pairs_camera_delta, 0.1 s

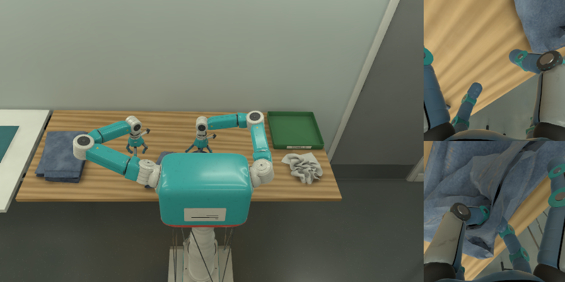R -67 80 2033, -6 80 59, -24 56 -79, 0, tips 0 -8 121, 75 0 122, 0 4 118, -85 0 117. L -420 61 1972, -5 70 71, 100 1 6, 50, tips 0 31 123, 95 0 109, 0 -32 123, -93 0 112. Base. Camera 1643, 4 -70 -71

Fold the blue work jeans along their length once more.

R: position x=+14 y=-28 z=+8 rotation rx=+2.2 ry=+4.5 rz=+5.6 thumb thumb_x=+0 thumb_y=+24 thumb_z=-21 index index_x=+0 index_y=+0 index_z=+0 middle middle_x=+0 middle_y=-29 middle_z=-29 ring ring_x=-1 ring_y=+0 ring_z=+0 | L: position x=+0 y=+0 z=+0 grip=-1 thumb thumb_x=+0 thumb_y=+0 thumb_z=+0 index index_x=+1 index_y=+0 index_z=-1 middle middle_x=+0 middle_y=+0 middle_z=+0 ring ring_x=-3 ring_y=+0 ring_z=-3 | base forward=+0 left=+0 turn_left=+0.0
